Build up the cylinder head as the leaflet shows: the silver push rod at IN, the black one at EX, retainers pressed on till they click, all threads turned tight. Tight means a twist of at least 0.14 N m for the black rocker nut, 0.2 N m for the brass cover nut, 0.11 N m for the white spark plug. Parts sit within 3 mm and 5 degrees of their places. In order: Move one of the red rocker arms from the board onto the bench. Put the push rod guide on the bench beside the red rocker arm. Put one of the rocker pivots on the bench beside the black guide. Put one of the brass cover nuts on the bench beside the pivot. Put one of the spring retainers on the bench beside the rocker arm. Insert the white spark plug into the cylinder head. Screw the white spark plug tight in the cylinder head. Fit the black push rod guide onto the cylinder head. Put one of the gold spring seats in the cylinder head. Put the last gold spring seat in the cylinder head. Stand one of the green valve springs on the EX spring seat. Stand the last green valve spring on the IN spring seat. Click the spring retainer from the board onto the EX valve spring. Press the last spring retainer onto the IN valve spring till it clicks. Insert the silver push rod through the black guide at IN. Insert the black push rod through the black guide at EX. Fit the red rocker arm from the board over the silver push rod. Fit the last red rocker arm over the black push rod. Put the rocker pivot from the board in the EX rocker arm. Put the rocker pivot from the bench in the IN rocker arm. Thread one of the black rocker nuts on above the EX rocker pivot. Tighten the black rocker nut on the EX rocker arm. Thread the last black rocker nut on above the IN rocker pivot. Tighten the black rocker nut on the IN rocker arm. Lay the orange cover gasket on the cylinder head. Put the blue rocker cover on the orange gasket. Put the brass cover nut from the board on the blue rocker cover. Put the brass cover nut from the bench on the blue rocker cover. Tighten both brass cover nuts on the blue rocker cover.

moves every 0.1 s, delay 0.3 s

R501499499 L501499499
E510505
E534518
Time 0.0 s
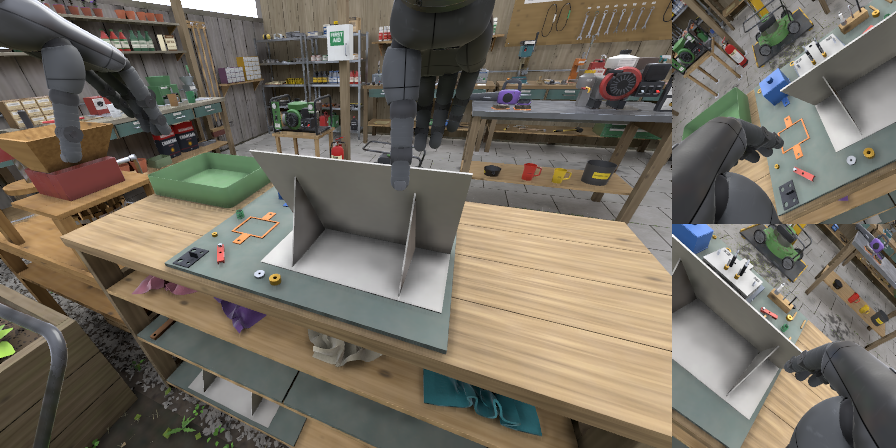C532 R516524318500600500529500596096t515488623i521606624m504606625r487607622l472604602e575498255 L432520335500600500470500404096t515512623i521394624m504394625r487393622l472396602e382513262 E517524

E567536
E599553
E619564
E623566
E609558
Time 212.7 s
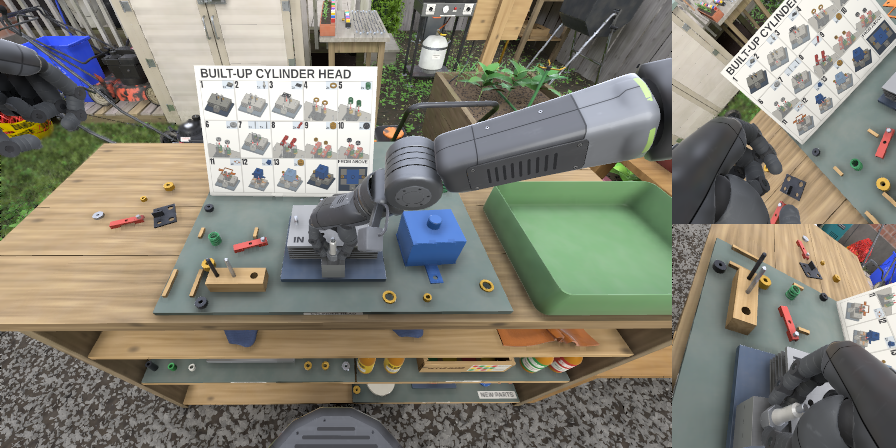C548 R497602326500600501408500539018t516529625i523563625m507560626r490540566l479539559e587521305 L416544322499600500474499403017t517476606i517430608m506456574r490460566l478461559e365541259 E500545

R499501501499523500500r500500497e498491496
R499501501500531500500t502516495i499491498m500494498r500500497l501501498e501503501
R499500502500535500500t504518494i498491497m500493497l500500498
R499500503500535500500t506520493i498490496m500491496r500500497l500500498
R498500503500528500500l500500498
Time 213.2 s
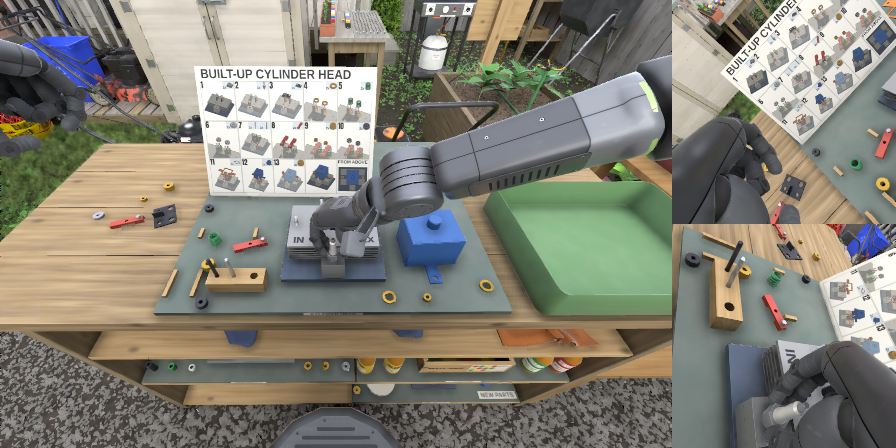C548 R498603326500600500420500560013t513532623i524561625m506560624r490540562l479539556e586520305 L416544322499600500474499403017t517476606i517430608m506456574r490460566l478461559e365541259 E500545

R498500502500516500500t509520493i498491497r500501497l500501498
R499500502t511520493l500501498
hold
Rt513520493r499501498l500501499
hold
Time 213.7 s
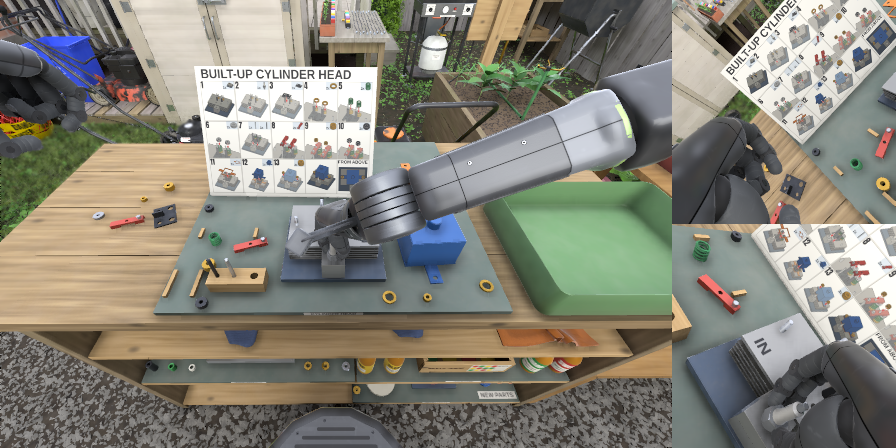C548 R498603326500600500454500589011t508533623i524560624m506560624r491541558l479540553e582524309 L416544322499600500474499403017t517476606i517430608m506456574r490460566l478461559e365541259 E500545

Rt514521493i498491497m499491496r499501499l500501499
hold
R498500501
Rt515521492i497490496r500501500
R498500501
hold
Rt516521492
Lt500502503i500497504m500500503
Lt501509512i500488513m499498517
Lt501521517i501475516m499479540
Lt501529513i506473511m500456544
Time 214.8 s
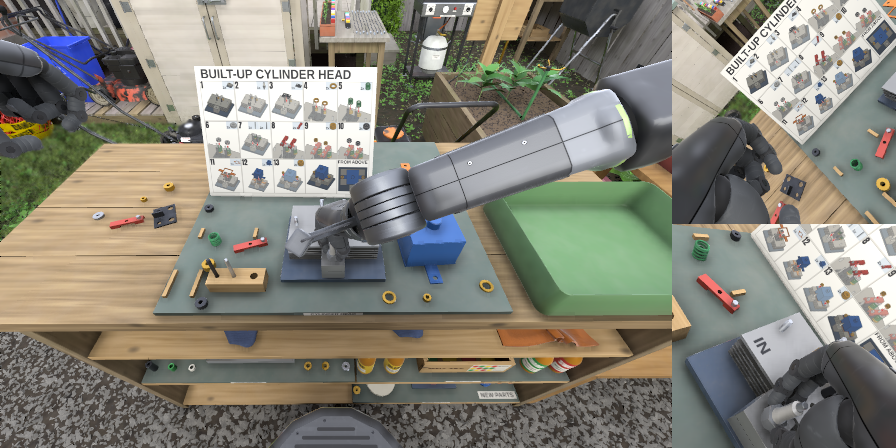C548 R498603326500600500454500589012t510534623i524560625m506560624r490543556l478542551e581524309 L416544322499600500474499403017t517476606i517430608m506456574r490460566l478461559e365541259 E500545

Lt500526505i506482503m501446531
Lt498514500m501460511
Lt497506499i502495499m501477501
hold
Rt517521492i497488496
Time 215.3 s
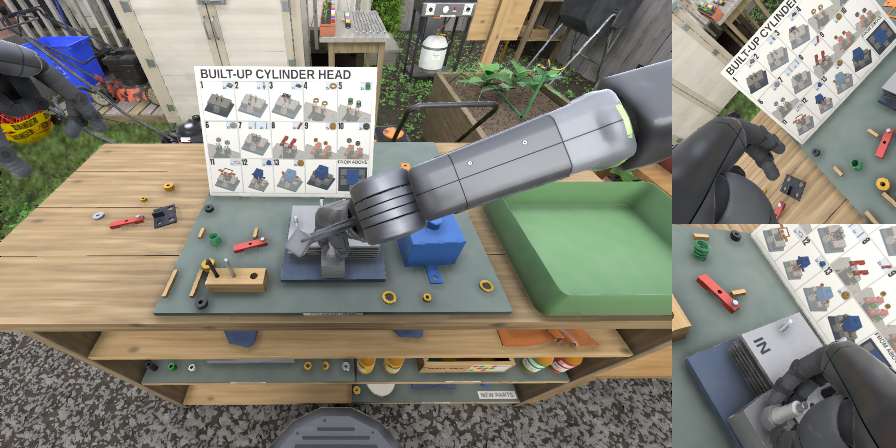C548 R498603326500600500454500589012t510534623i524561625m506560624r490543556l478542551e581523309 L416544322499600500474499403090t518508624i522398625m506408626r490460566l478461559e365541259 E500545

Rt514518494i497490497m500492497 Lt500499500i501504501m500501500
R498500501500498500500t506508499i499496499m500497499 Lt500498500i500501500
R498500501500496500500t500499500i501500500m500501500 Lt500487503i500507502m500508500r500500498l501500499
R498500501500496500500i500501500 Lt500498501i500501501m500503500r499500500l501500500
Rt501499500i500502500m500502500 Lt500497500i500503500r500500501
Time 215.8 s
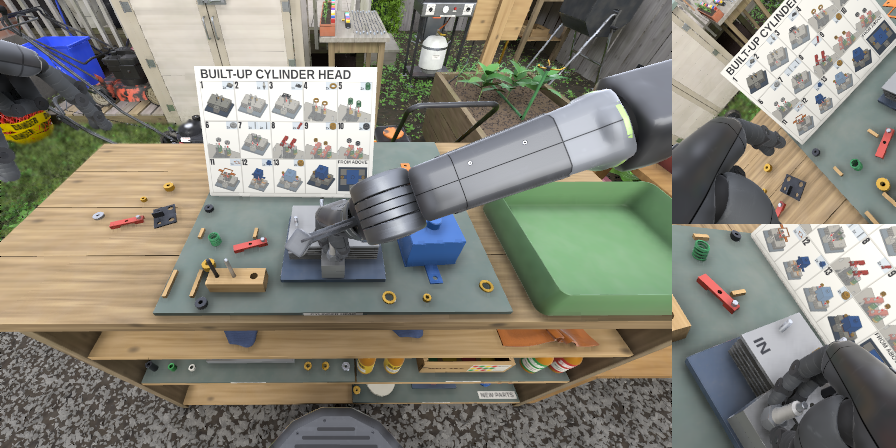C548 R498603326500600500454500589012t510533623i524561625m506560625r490543556l478542551e581523309 L416544322499600500474499403096t515511623i524397625m506395625r490460566l478461559e365541259 E500545

R499498502t501498500i500502500m500502500 L499503503500499500500t500495499i500507499m500504500r500500501l500500501
R499494502t501496500i500504500m500505500 L497506506500498500500t500490500i500508500m500510500
R499485502t504494500i500505500m500505500r500498504l500499501 L494512510500497500500t499489500i500506499m500512500
R499476502t505496500m500504500r500499504l501498505e502474486 L492517515500495499500t500489500i500508499m500512500
R500466502r500499507l500498504e504469481 L490522518500493499500t500489500i500509500m500512500
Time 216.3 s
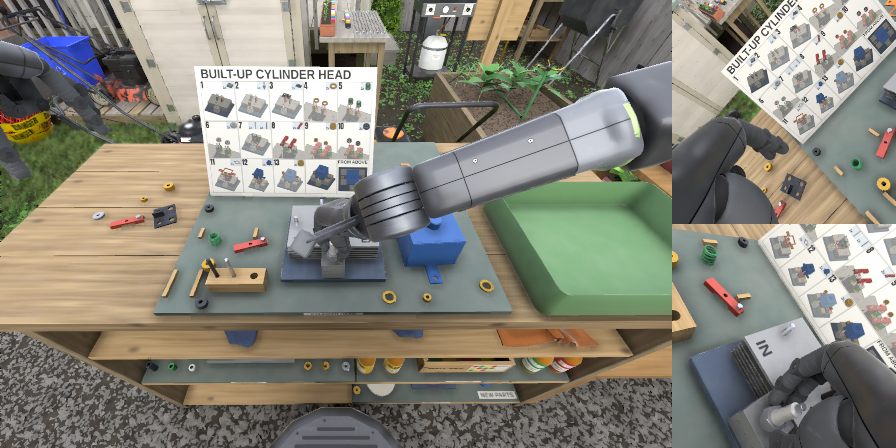C548 R498601326500600501450499586020t509529624i524564625m506563625r490543556l478542551e583523308 L415545323499600500476499403079t515499625i523407626m506404625r490460566l479461560e365542259 E500545

R501460501m501501500r500499505l500500504e507469478 L489525520500492500500t500490500i501510500m500512500
R510463501499501500500r500499505l500499504e515473475 L489526521500491500500t500490500i500511500m500512500
R521468501499502500500r500500502l501499504 L489527522500491500500t500491500i500511500m500512500
R536476501499503500500m500501500r500500502 L489526521501491500500t500491500i500512500m500512500
R549483500499504500500t501500501 L489526521501492500500t500490500i500512500m500505500
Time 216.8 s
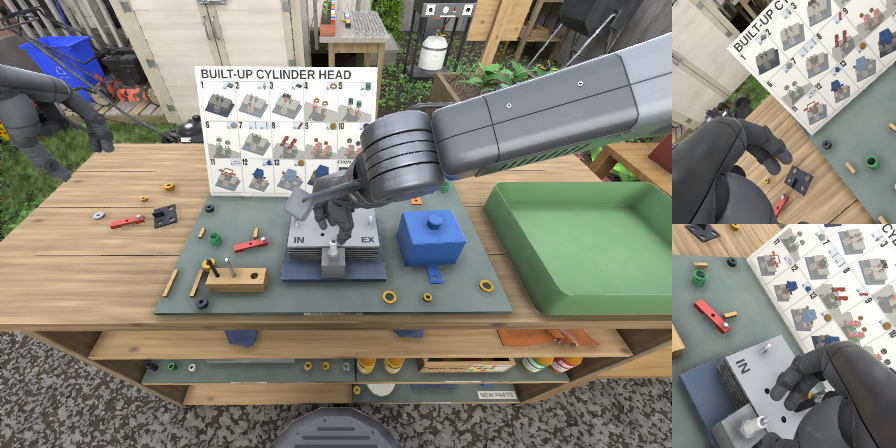C548 R498585326500600501450499587027t514525624i524568625m506568625r490541564l478540556e585515303 L411555331499600499486499401050t515485625i524418626m506421626r490460566l479461560e365544259 E500545

R557487500500506500500e553502454 L489526521500492500500t500496500i500507500m500505500
R559489499500506500500e553507449 L489526521500492500500t500496500i500504500
R561489499499505500500e552515445 L488527521500491500500t500495499i500504499m500505499r500500499
R560489499499505499500 L487526521501491500500t500498500i500501500m500501500r500501500
R560490499499506499500 L487528521500491500500r500501500
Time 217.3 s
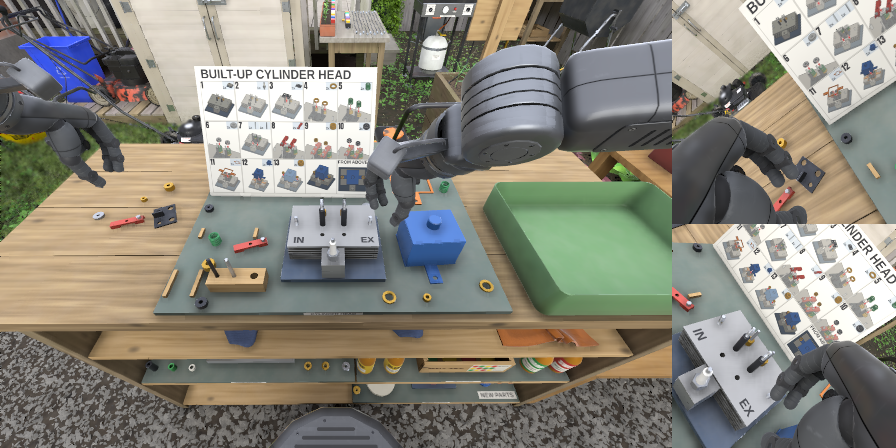C548 R525573325499600501458499591028t515525625i524568625m506569625r490540566l479539559e610515284 L404570342499600499504499400023t515473625i524435626m506435626r490460566l479461560e365547261 E500545

R559489500500506499500 L487527521500491499500t500501500i500499500r500500501
R558489500500505500500 L487527521501492500500r500499500
R559489500499505500500 L487527522501492500500
R555490500499505499500 L487527522500491500500
R547491501499505499500 L487527521500491500500
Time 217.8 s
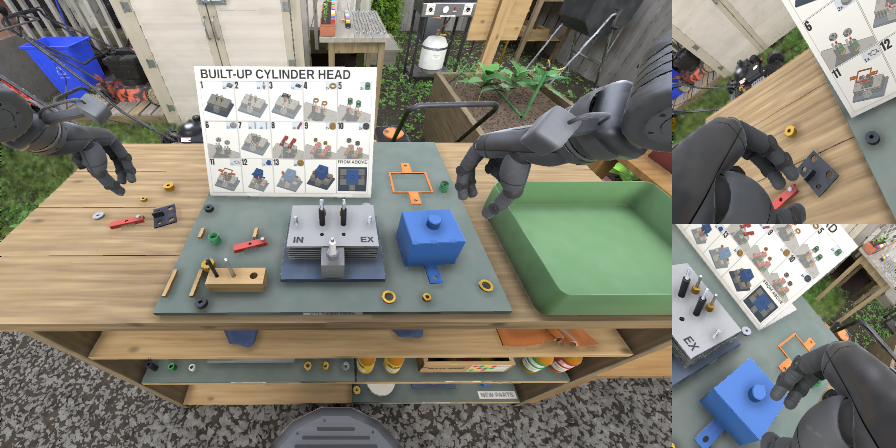C548 R558568324500600501467499594028t515525625i524568625m506569625r490540566l479539559e629531262 L398584352500600500520500402019t515471624i524436625m506436626r490460566l479461560e366550265 E500545

R533494501 L486528522500491500500
R519497502500502500500 L486528522500492500500e498501495
R507498502 L488528520501492500500e497500493
R501499502 L489529518501493500500
L491529514500495500500
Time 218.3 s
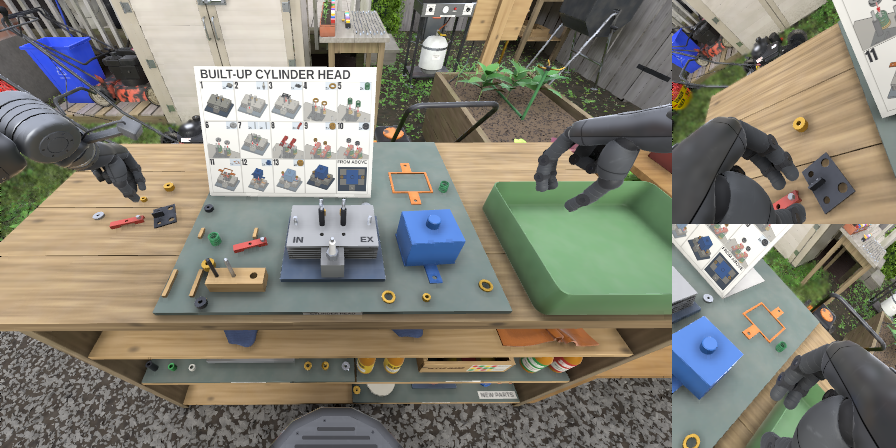C547 R579564323499600500474500596028t515525625i524568625m506569625r490540566l479539559e635543250 L392598363500600500535500406019t515471624i524436625m506436626r490460566l479461560e369553273 E500545

L494525510500497500500
L496519506500498500500
R499500502 L497512503
L498507502
hold
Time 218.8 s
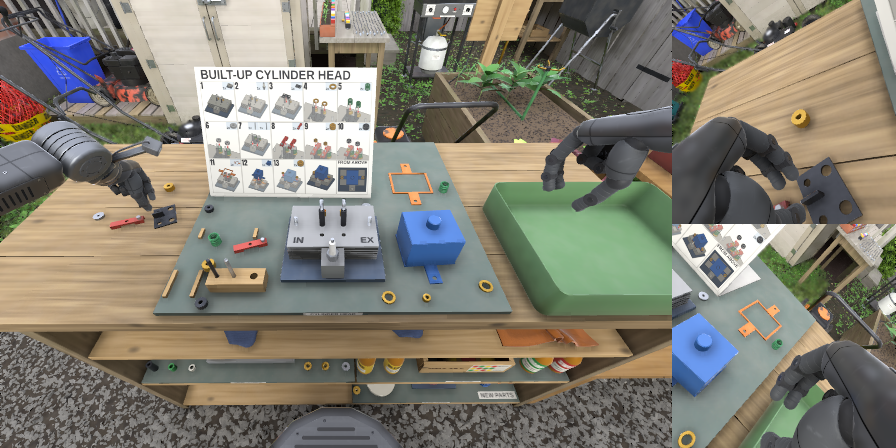C547 R580564323500600500474500597028t515525625i524568625m506569625r490540566l479539559e635543250 L389610368500600500543500410019t515471624i524436625m506436626r490460566l479461560e371556278 E500545

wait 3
L498502503
L497504504
L497504504
hold
hold
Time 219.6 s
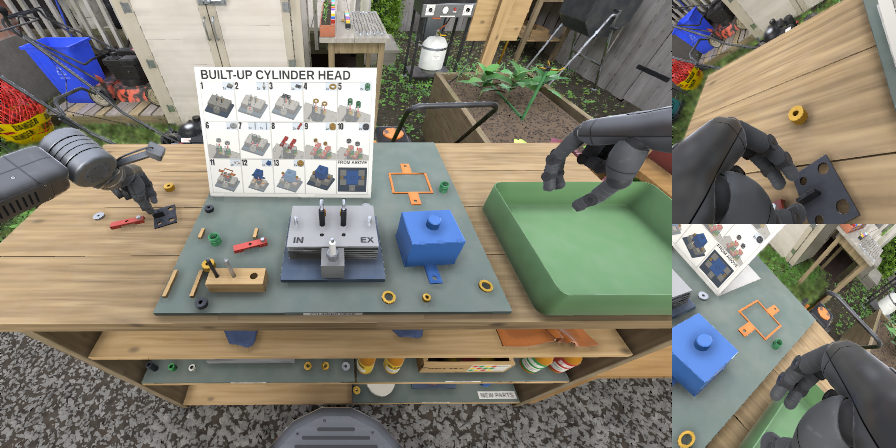C547 R580564323500600500474500597028t515525625i524568625m506569625r490540566l479539559e635543250 L389612368500600501543501410019t515471624i524436625m506436626r490460566l479461560e371556278 E500545

L499507503
L500512504
L499516504
L499518503
L498515503
L498510503
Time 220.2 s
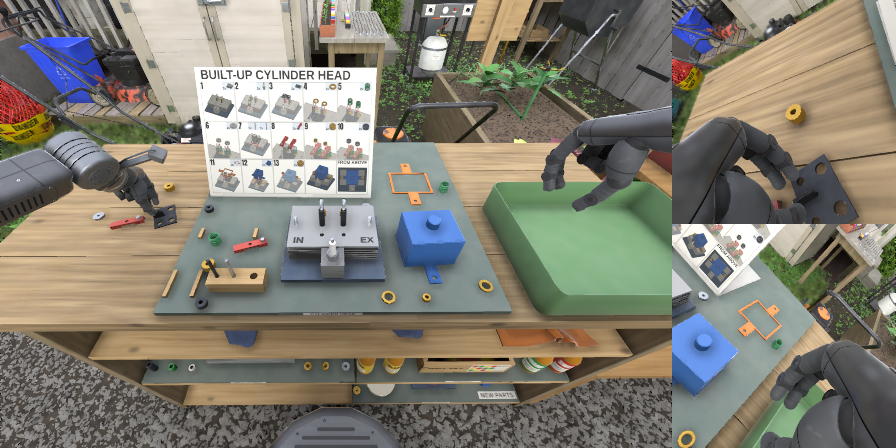C547 R580564323500600500474500597028t515525625i524568625m506569625r490540566l479539559e635543250 L389614369500600500543501410019t515471624i524436625m506436626r490460566l479461560e372557278 E500545

hold
L499503502
Lt500497500i500503500m500503500
Lt500495500i500505500m500506500
Lt500495500i500505500
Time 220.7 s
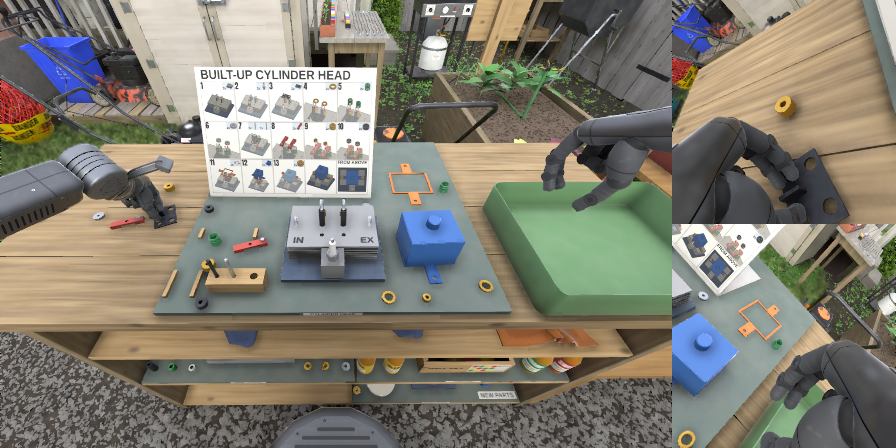C547 R580564323500600500474500597028t515525625i524568625m506569625r490540566l479539559e635543250 L389619369500600500543501410019t515471624i524436625m506436626r490460566l479461560e372559279 E500545

L498503503t500495500i500505500m500506500
Lt500496500i500505500m500506500
Lt500496500i500506500m500506500
Lt500495500i500506500m500505500
Lt500498500m500502499
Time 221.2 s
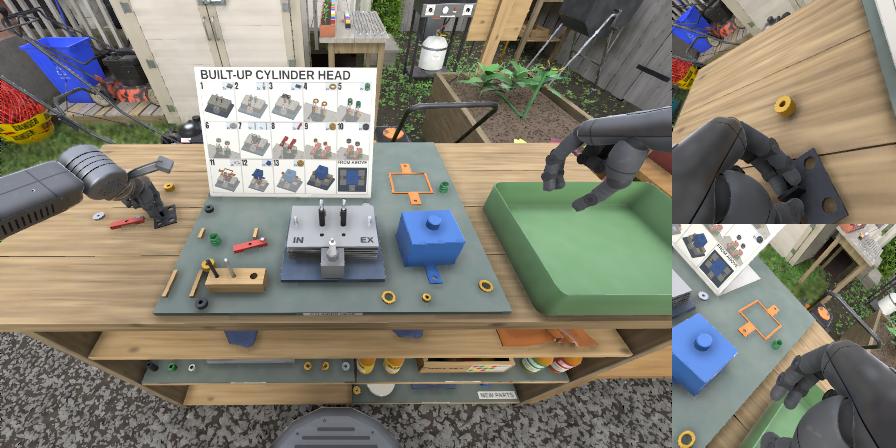C547 R580564323500600500474500597028t515525625i524568625m506569625r490540566l479539559e635543250 L389619369500600500543501410007t515465624i524442626m506443626r490460566l479461560e372559279 E500545

Lt501491497i499504498m500504497r500500499l500500499
Lt502482493i498507496m499508495r500500497l500500497
Lt502476490i497509495m499511494
L498501502t502478490r500500497l501500497
L498500502i497511495m499512494r500500497l501499498
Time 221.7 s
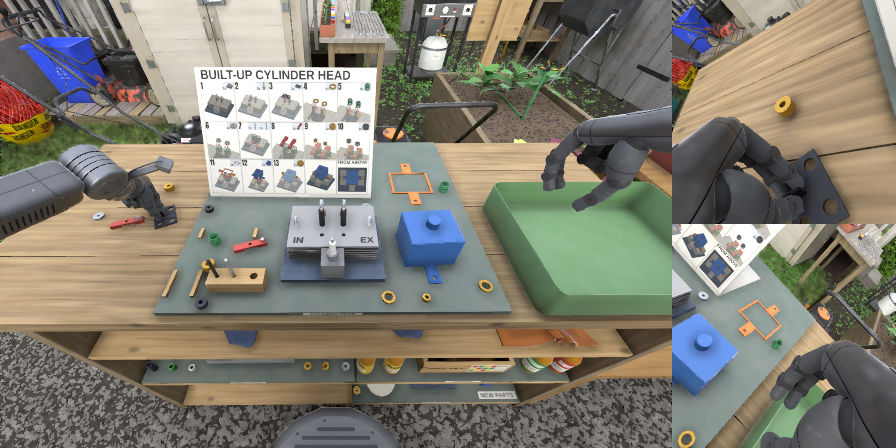C547 R580564323500600500474500597028t515525625i524568625m506569625r490540566l479539559e635543250 L389619369500600500543501410001t515463625i524447626m507447626r490460566l479461559e372559279 E500545

Lr500500497l501499498
L498501503r500500497l500500498
hold
Lt501478491i498511496r500499497l500500498
hold
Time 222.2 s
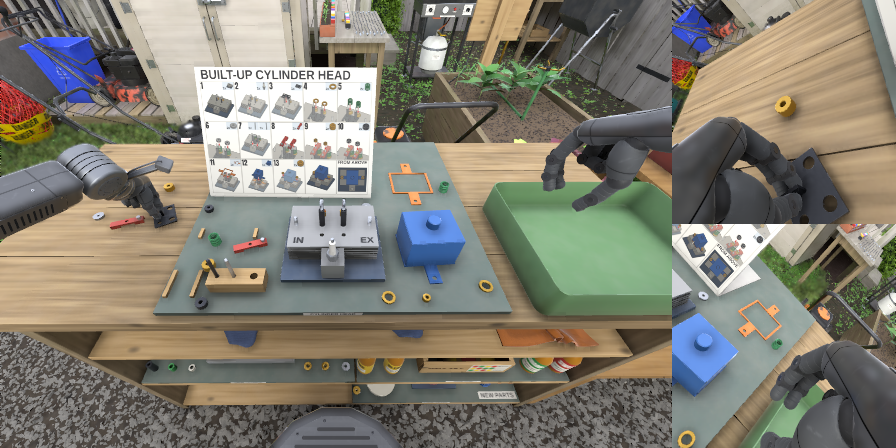C547 R580564323500600500474500597028t515525625i524568625m506569625r490540566l479539559e635543250 L389619369500600500543501410000t516461624i523447625m509448625r490460561l479460555e372559279 E500545

L498498503
L499493502i498510496r499499498l500499498
L501484502
L504477501499498500500
L515473498499495499500e492485486
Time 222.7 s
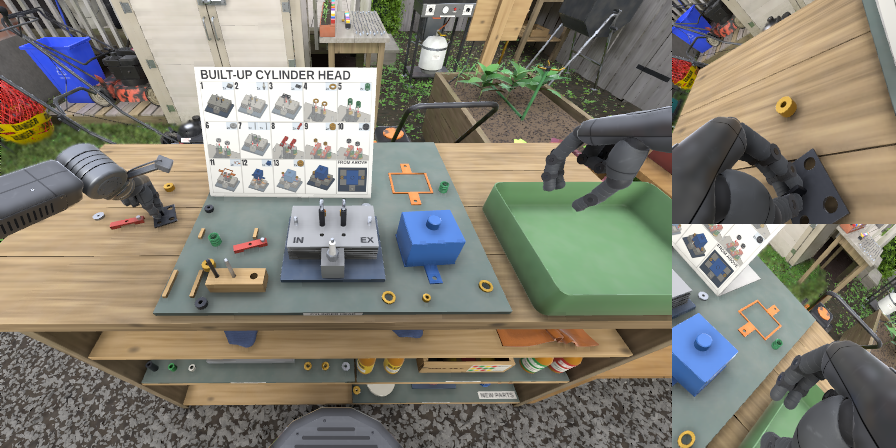C547 R580564323500600500474500597028t515525625i524568625m506569625r490540566l479539559e635543250 L389618369500600501543501410000t516461624i523448625m509448625r490459557l479460552e372558279 E500545

L529474494500491499500e494484490
L543478491500487500500
L552482488499484500500
L555484488499483500500
L556485487499482500500
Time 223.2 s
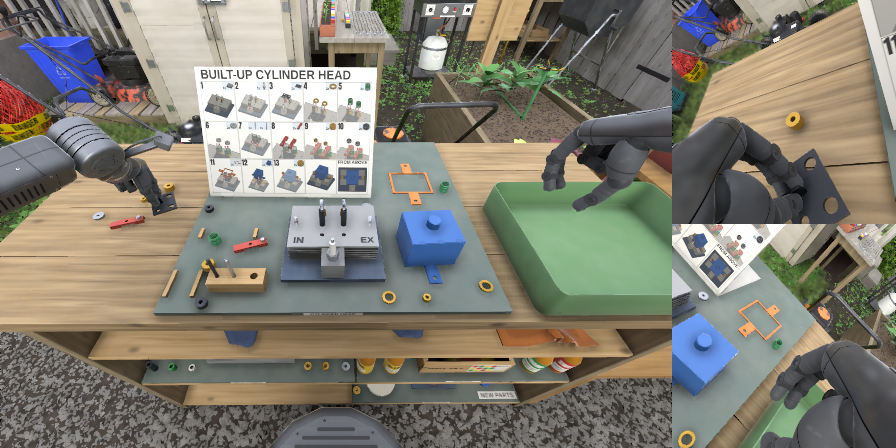C548 R580563323500600500474500597028t515525625i524568625m506569625r490540566l479539559e635543250 L398604366500600501552500415000t516461624i524448625m509448625r490458556l478459551e374553282 E500545

L558485487500482500500e524486526
L558485487500482500500t502477490i497509496r500499500l500499500e528482527
L558485487499483499500e535470527
Re503512486 L558486487498483499500e541458525
L558484487499482500500e549448520
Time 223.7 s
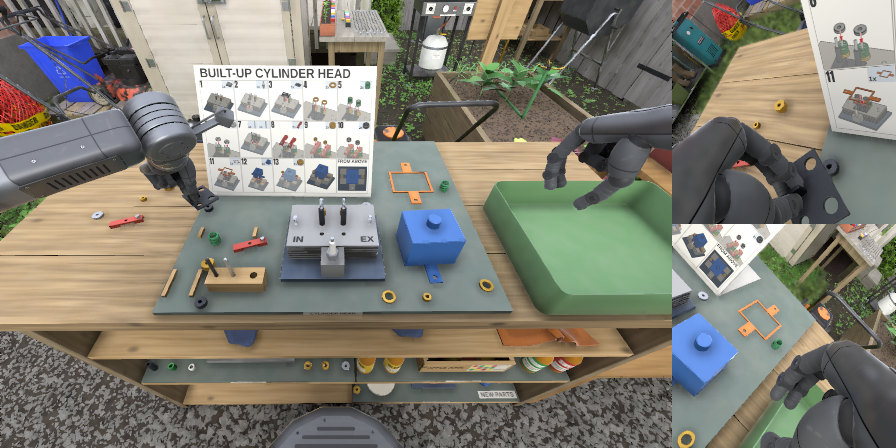C547 R580564323500600500474500597028t515525625i524568625m506569625r490540566l479539559e635543250 L428595358500600501576501435000t516461624i524448625m509448625r490458556l478459551e388549298 E500545

L558485486499482500500e554447514
L558484487499482500500e558447507
L557485487499482499500e562448499
L559483487500482499500e566450492
L558485487500483500500e562467492
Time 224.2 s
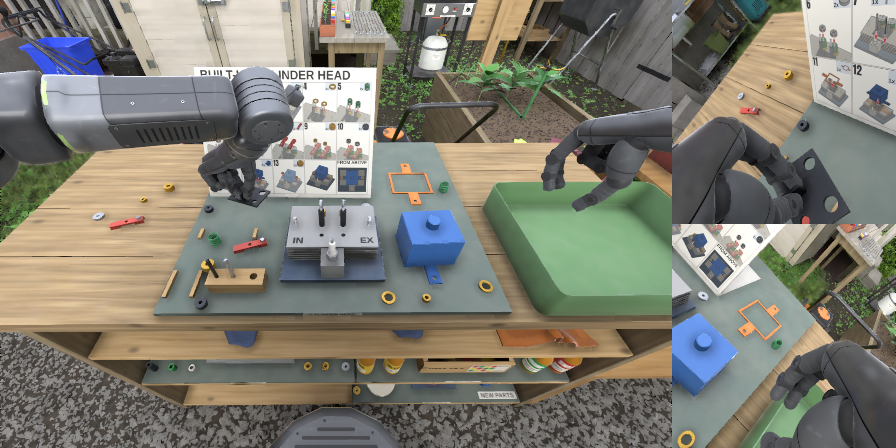C548 R580564323500600500474500597028t515525625i524568625m506569625r490540566l479539559e634543250 L459587350500600501593501462000t516461624i523447625m509448625r490457556l478458551e417527311 E500545

L554488488499484500500m496512493
L548494490499486499500e540500499
L533502494500490499500m498511494e524507502
L520509498500494499500m501508497e511509503
L509510501e502503501
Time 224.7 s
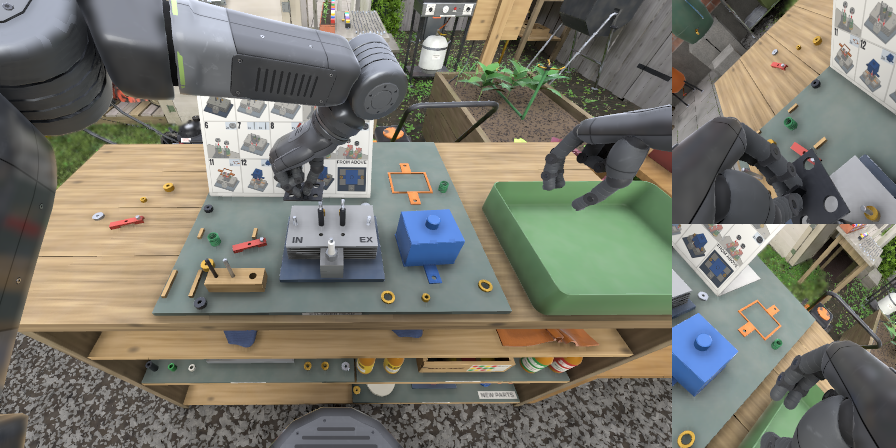C547 R580564323500600500474500597028t515525625i524568625m506569625r490540566l479539559e634542250 L488579342499600501600501493000t516461624i523447625m505448625r490457556l478458551e449519311 E500545

L504509502m499510495e499499500
L501505502
hold
hold
hold
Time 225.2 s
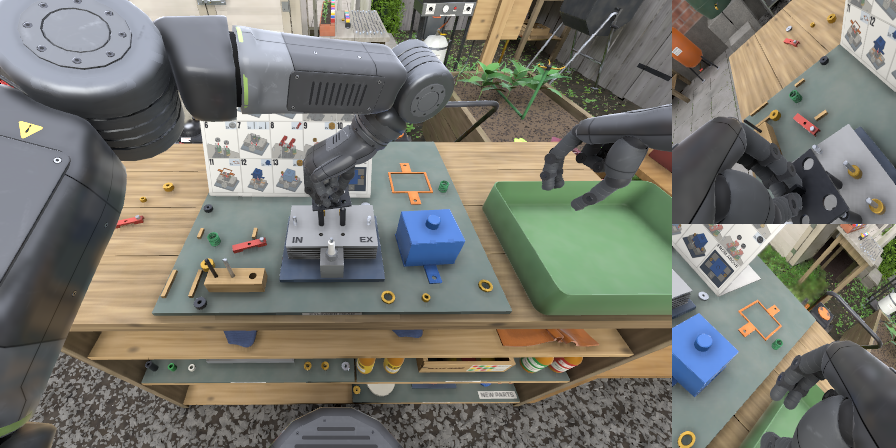C548 R580563323500600500474500597028t515525625i524568625m506569625r490540566l479539559e634542250 L496582340500600501600500501000t516461624i523447625m505448626r490457556l478458551e453525313 E500545

L501502503500501501500
L501502503500503502500t501478491
L501502502501505503500
L501503501501507504500
L501505501501506504500
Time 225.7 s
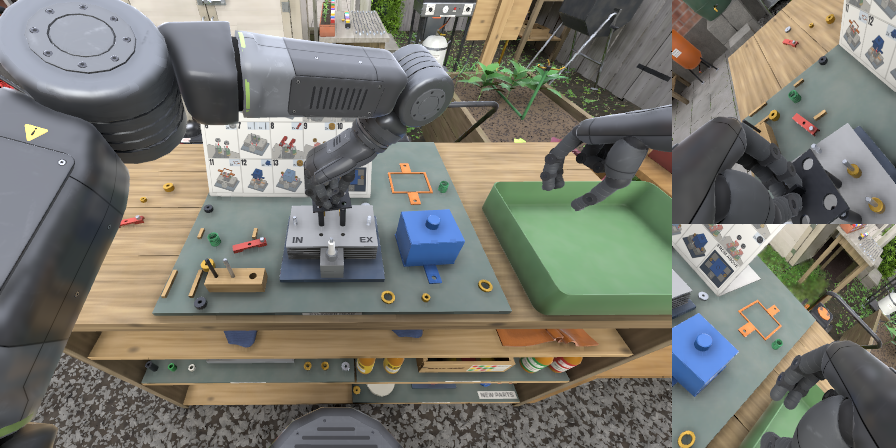C548 R580564323500600500474500597028t515525625i524568625m506569625r490540566l479539559e634543250 L496582340498600501600502498000t516461624i523447625m505448626r490457556l478458551e453525313 E500545

L501509502501505503500
L501514502501503502500
L501518502e499502501
L501517502e496505502
L500514503e497504502
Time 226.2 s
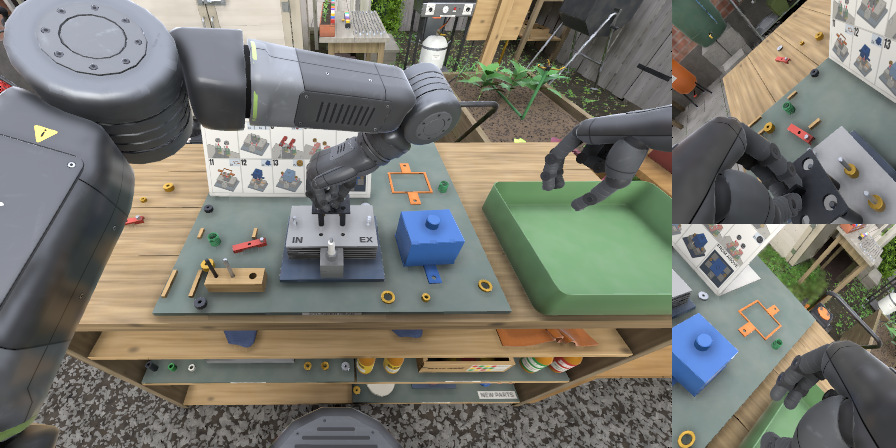C547 R580564323500600500474500597028t515525625i524568625m506569625r490540566l479539559e634543250 L496585340492600504599508489000t516461624i523447625m505448626r490457556l478458551e455525313 E500545

L500511502
L501509502t500478491
L501509503
L501507503
hold
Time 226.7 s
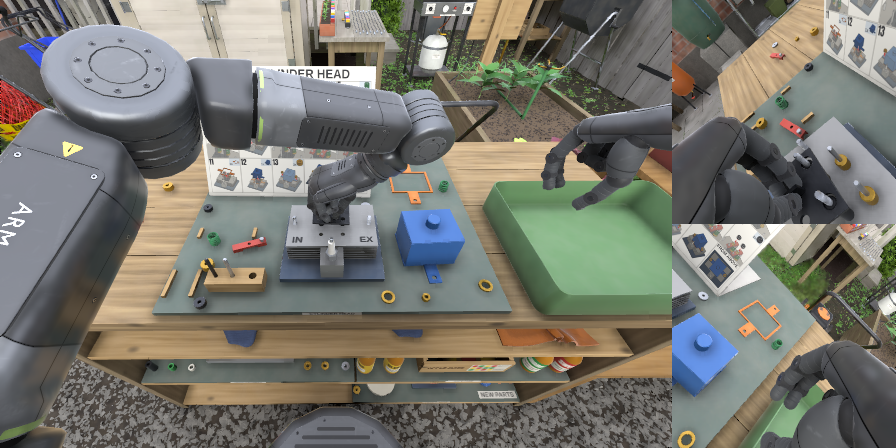C548 R580563323500600500474500597028t515525625i524568625m506569625r490540566l479539559e634542250 L496591340492600504599509489000t515461624i523447625m505448626r490457556l478458551e454531315 E500545

hold
L500502502
hold
hold
L501505502
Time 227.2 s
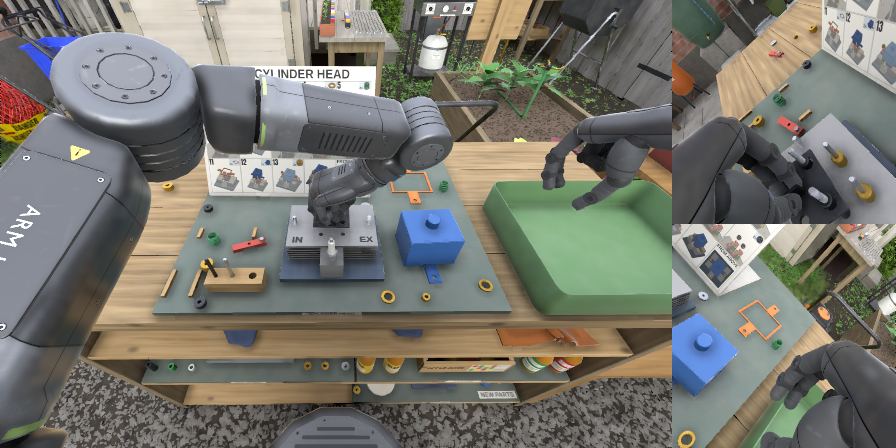C548 R580563323500600500474500597028t515525625i524568625m506569625r490540566l479539559e634542250 L496593340492600504599509489000t515461624i523447625m505448626r490457556l478458551e455532316 E500545

L501508502e497499500
L501513502e497505502
L500515503t499478491e497503501
L500515503e500501501
L501513502e498504501
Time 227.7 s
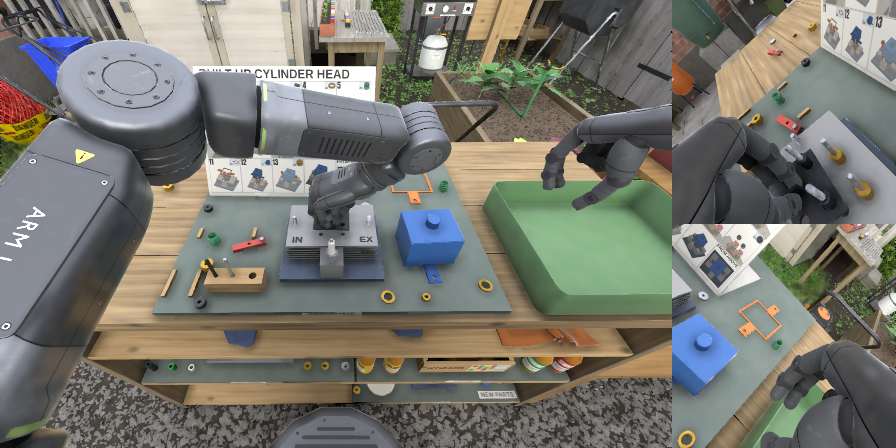C548 R580564323500600500474500597028t515525625i524568625m506569625r490540566l479539559e634542250 L496596340492600504599509489000t515461624i523447625m505448626r490457556l478458551e454535317 E500545

L501509502e498499500
L500506503e497495499
Le498494499
Lt499483493i499508497m501507496
Lt500494498i500503499m500502499
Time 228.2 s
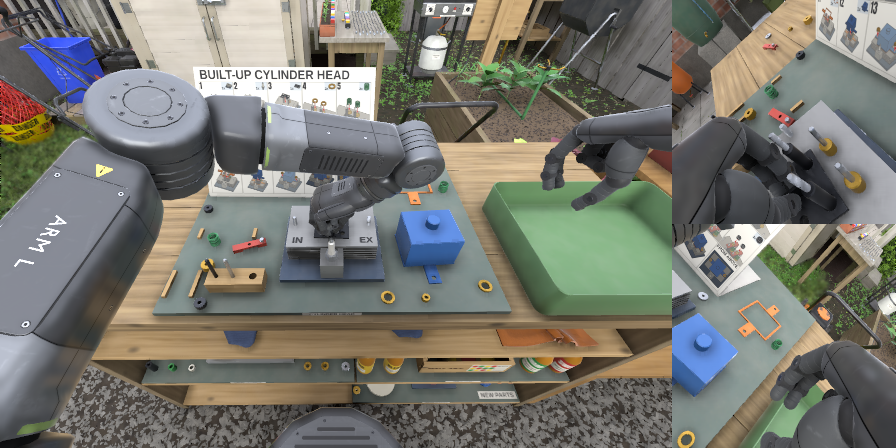C547 R580564323500600500474500597028t515525625i524568625m506569625r490540566l479539559e634543250 L496601340492600504599509489000t515461624i523447625m505448626r490457556l478458551e454539317 E500545

L501502502t500501500i500499500m499500500
Lt500501500m499499500
Lt500502500i499498500m500498500
Lt500502500i499498500m500498500
Lt500505500i500495500m500494500r500501501l500501501
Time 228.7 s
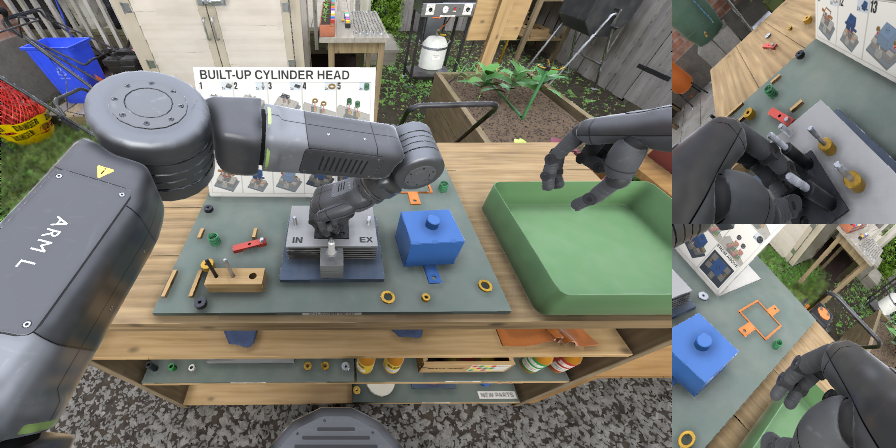C547 R580564323500600500474500597028t515525625i524568625m506569625r490540566l479539559e634542250 L496601340492600504599509489002t515463624i523445626m505447626r490457556l478458551e454540317 E500545

Lt500506500r500503503l500500503
Lt500506500m501496500r500502506l500501504
Ll501502506
Lt500504500m501499499r500500503
Li501500500r500500502l500500502
Lt500502501r500500502l500500502
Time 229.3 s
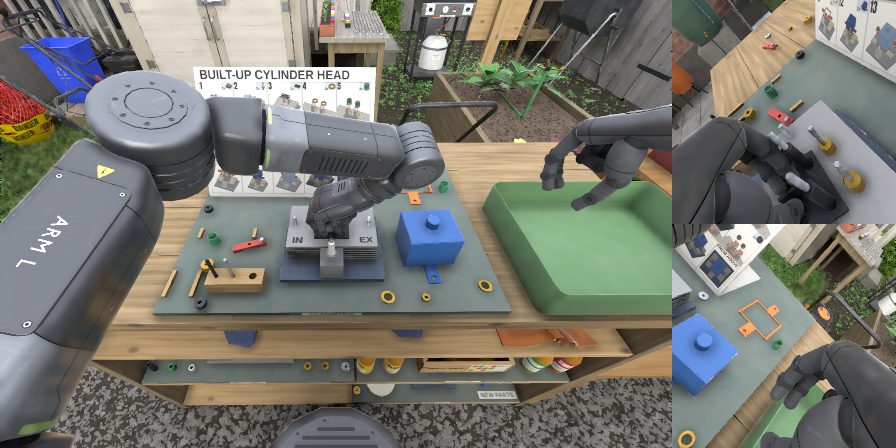C548 R580564323500600500474500597028t515525625i524568625m506569625r490540566l479539559e634542250 L496601340492600504599509489012t515468624i523440626m505440626r490460561l478459555e454540317 E500545

Lr500500502
Lt500500501r500500502
Lr500500502l501501501
Rt500496501i499506502m499496498 Lt499500500
Rt500485502i497518503m499484487 Lt499500500
Rt500472500i496529500m499478470
Rt500469498i493529497m500481460 Lt499499500
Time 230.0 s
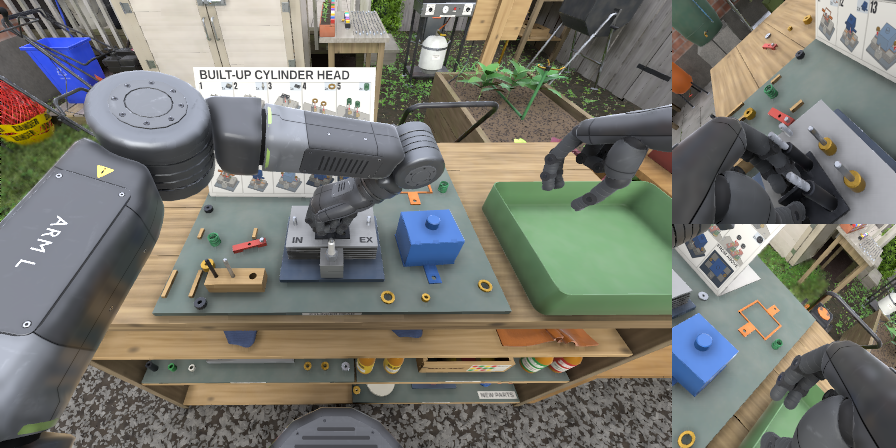C547 R580564323500600500474500597028t515525625i524568625m506568625r490540566l479539559e634542250 L496601340492600504599509489014t515469625i524440626m506440625r490460566l478461560e454539317 E500545

Rt500477497i494519496m501492466 L500503502i500500499
Rm501497484
Rm501499494
Rm500500497 Lt499499500
Rt500507501i499498501m500501497
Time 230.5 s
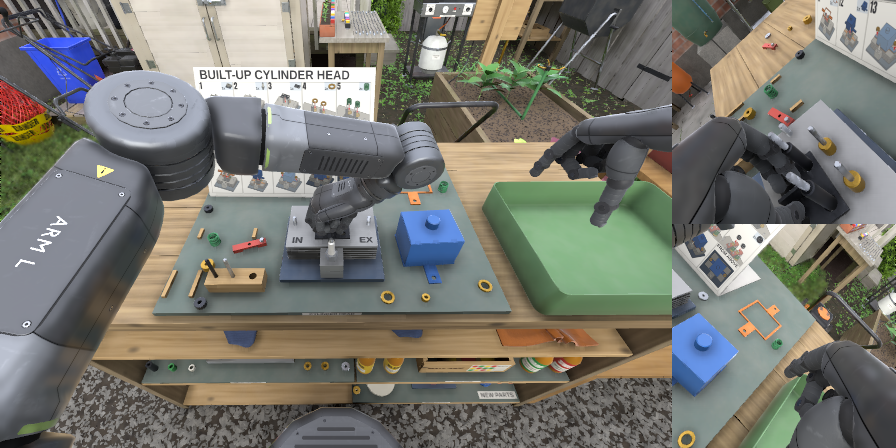C547 R580564323500600500474500597069t515490624i516605624m506544579r490540566l479539559e634542250 L496601340492600504599508489013t515468625i524440625m506440625r490460566l479461560e454539317 E500545

R498503502499499500500t500513501i499492501 L500500502
R498506502500498500500t500514500i499489501 L500495502i500500501
R497511502500495500500t500512495i500487499 L500484503t500499500e499475494
R496516500500493500500t500511488i500487491 L500474503e499465491
R495520499499492500500t501511484i501487484 L499467501500501500500e498461489
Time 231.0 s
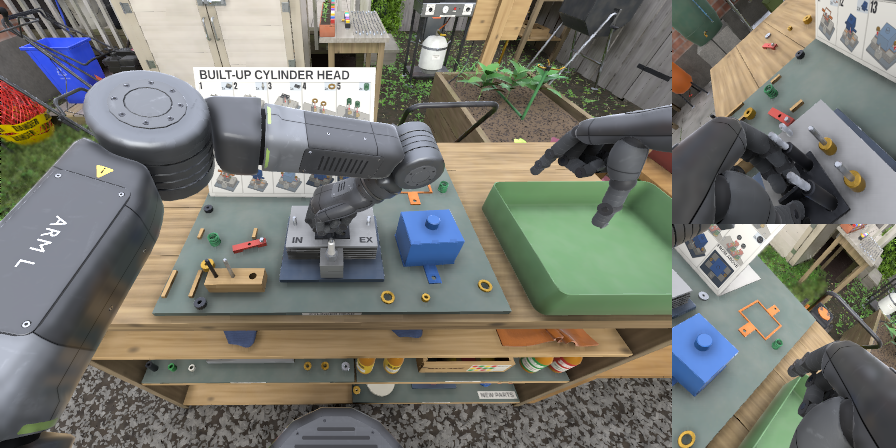C548 R579564323500600500473500596059t515498624i515599625m506544575r490540566l479539559e634543250 L496601340492600504599509489013t514468625i524440625m506440625r490460566l479461560e454539317 E500545

R494521500500491500500t501509487i501489485 L495463501499504500500e492458487
R494524500500490500500t500506493i501490491 L483468499499510499500e476457486
R494523500500490500500i501497497 L470474496499518499500e461452481
R494523500500491500500t500505500i500497500 L456481493499526499500e446447473
R494523500500491500500t500502500i500498500 L446486491498532499500e428460471
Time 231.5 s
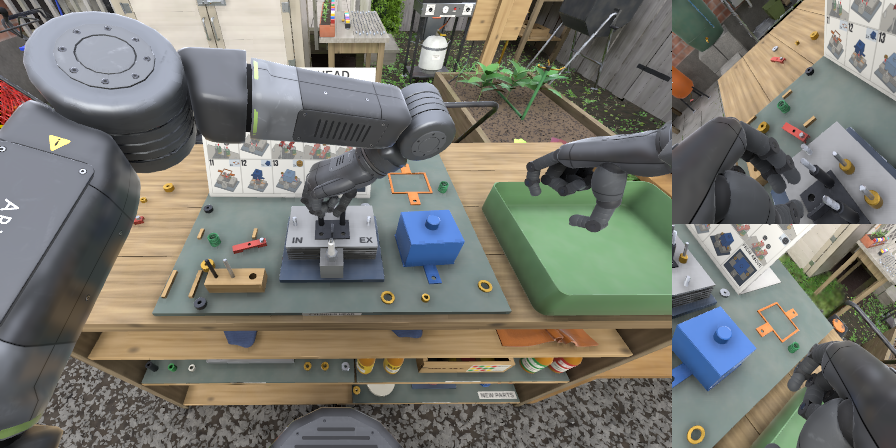C547 R578574322500600500460500592030t516516608i516577609m506544575r490540566l479539559e635547248 L494585340492600504598509485012t514467625i524440626m506440625r490460566l479461560e450523313 E500545

R494522500500491500500t501506499i501494498m500500497r500500498l500501498 L442488490497534498500
R494523500499490500500t500501500i500499500m500500499r500499500l500500501 L441489490498535498500
R494523500499490501500t501503499i501496499m500500499r500500499l500500499 L442489490498535499500
R496524500500490501500t500498500i500502501m500500502r500500501l500500501 L443489490498536500500
R496524500500491500500t500499500 L443489490498535500500
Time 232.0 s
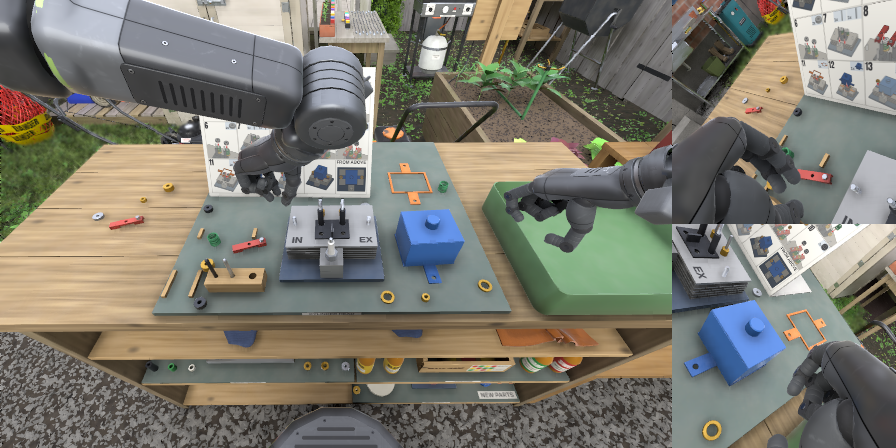C548 R575585321501600500445500584020t516522606i517570607m506544573r490540565l479539558e635550247 L469575335497600505577506437012t514467625i524440626m506440625r490460566l479461560e411511300 E500545

R496523500500491500500m500500501 L443490490498535500500e422538422
R495523500500491500500 L443490490497535500500e435547418
R495524500500491500500 L444490491497534500500
R496526500499492500500 L449491492498531500500
R497528501499494500500 L456492493499527501500
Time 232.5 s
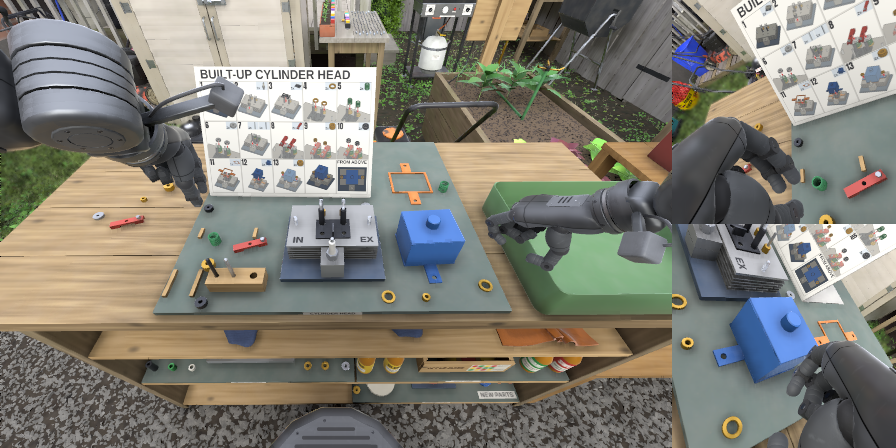C547 R574598320500600500431500573022t516521606i517572607m506544574r490540566l478539559e636552247 L439569328500600503523503403012t514467625i524440626m506440625r490460566l479461560e371529269 E500545

R498528502500496501500 L469494496499520501500
R499527502500498501500 L482497499499512500500
R499520502 L492499501499505500500
R499513502
R499506502
